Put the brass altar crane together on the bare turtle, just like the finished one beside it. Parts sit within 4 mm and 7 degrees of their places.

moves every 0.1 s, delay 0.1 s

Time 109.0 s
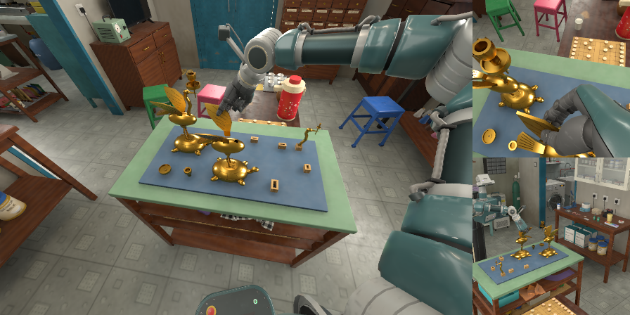C549 R486579366438574474518545587000t515539624i524554625m506553625r490543556l478541551e577519305

R500504499
R500505499
R500504499
R499502498
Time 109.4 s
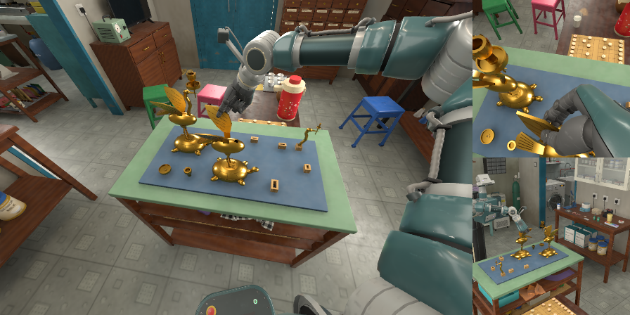C549 R486581366439575474519546587000t515539624i524554625m506553625r490543556l478541551e577519306

R499500498
hold
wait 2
R499500499
R500502499
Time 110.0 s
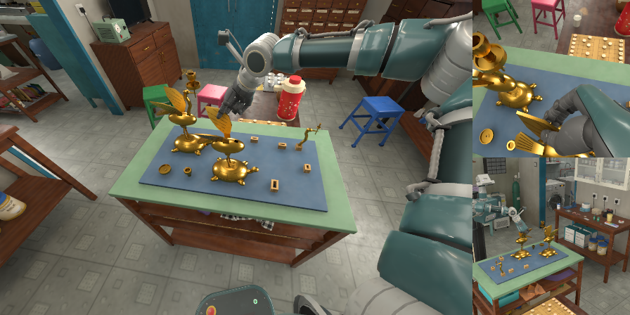C549 R486581366439575474520546587000t515539624i524554625m506553625r490543556l478541551e577520306

R500504498500500501500t503512496
R500505498
R500505498
R500505499
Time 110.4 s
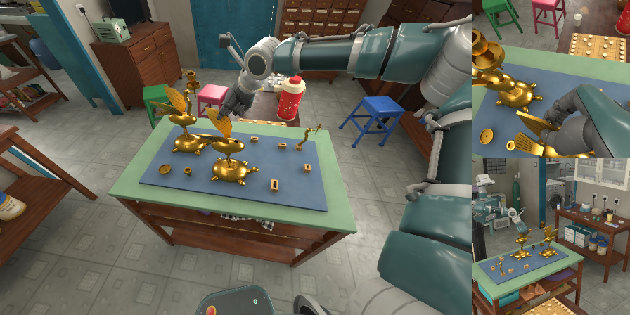C549 R487583366438574474519546587000t516539624i524554626m506553625r490543556l478541551e577521306

R500505499
R500504499
R499503498
hold
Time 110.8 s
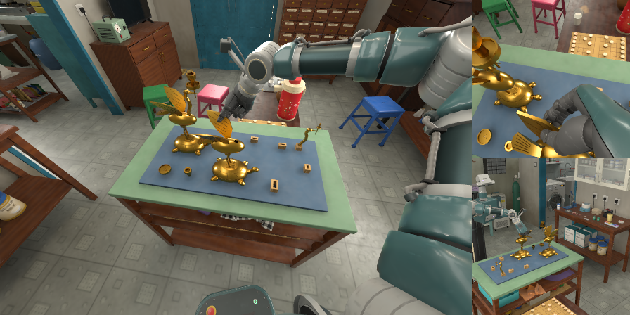C549 R487585366438574474519546587000t516539624i524554626m506553625r490543556l478541551e577522306

hold
hold
hold
hold
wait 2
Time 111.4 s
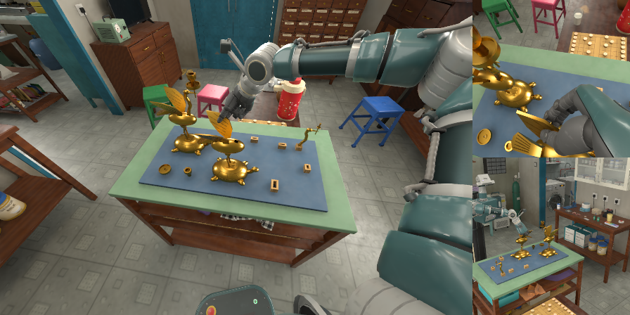C549 R487586366438574474519546587000t516539624i524554626m506553625r490543556l478541551e577522307

hold
hold
hold
Rt501512496i499496499
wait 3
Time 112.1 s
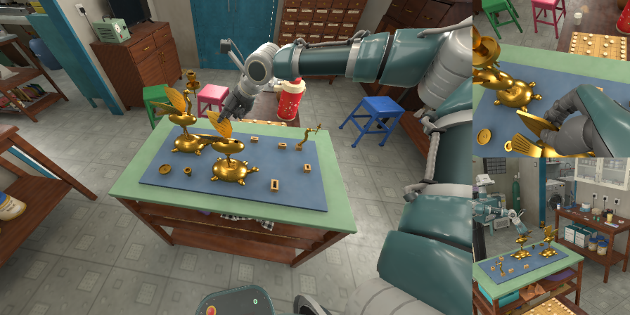C549 R487586366438574474519546587000t516539624i524554626m506553625r490543556l478541551e577522307

hold
Rt501511496m499495497
Rt500505498i500498499m500498499
Rt500499500i500501500m501500500
Rm500501500
Rt500498500i500502500m500502500
Rt500498500i500502500m499502500
Rt500496500i500504500m500504500
Rt500491500i499509500m500509500r500498504l500500503
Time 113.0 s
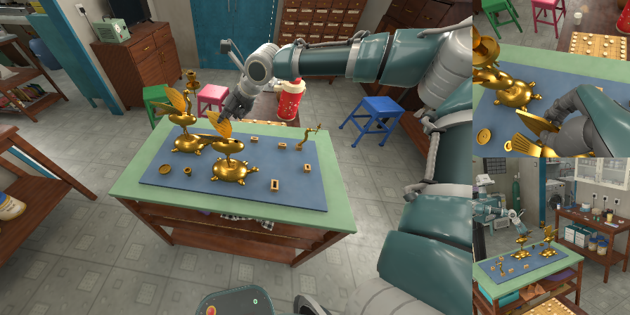C549 R487586366438574474519546587004t516537624i524557626m507556626r490543556l478541551e577522307

Rt499492500m500509500r500499504l500499503
Rr500498507l501498506
Rr500500504l500499504
Rr500500504l500500503
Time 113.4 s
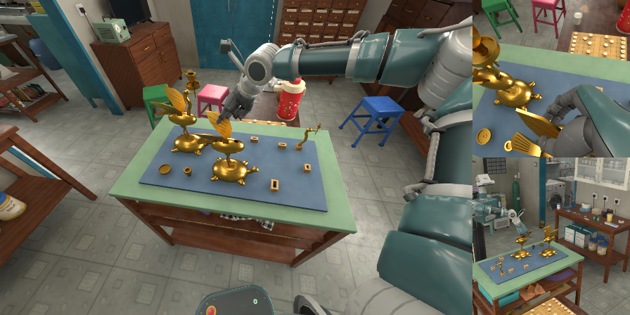C549 R487586366438574474519546587021t515529625i523565626m506565626r490541560l478540554e577522307

Rr500500502l500500502
Rr500500502
hold
R504494501r500500502l501500501
R510487503r500499501e505497496
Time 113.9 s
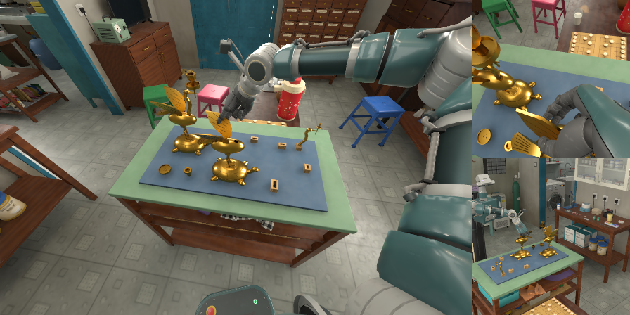C549 R487586366438574474519546587023t515528625i523566626m506566626r490541565l478540558e577522307

R515481505r500499501
R516479505l500499501
R511484504
R504493501
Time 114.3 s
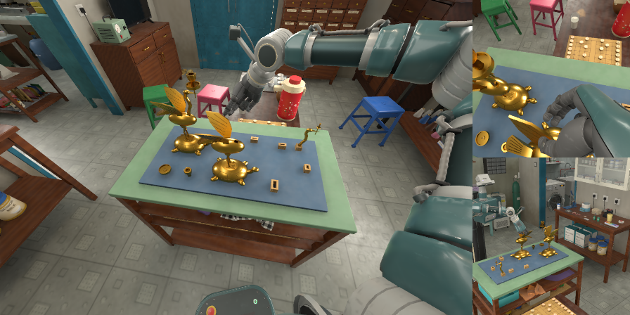C549 R493578368438574474519546587023t515528625i523566626m506566626r490540566l479539559e580521304

hold
hold
Ri501500499
Rt500498500i501503500m500498499
Rt500488502i499515502m499488490
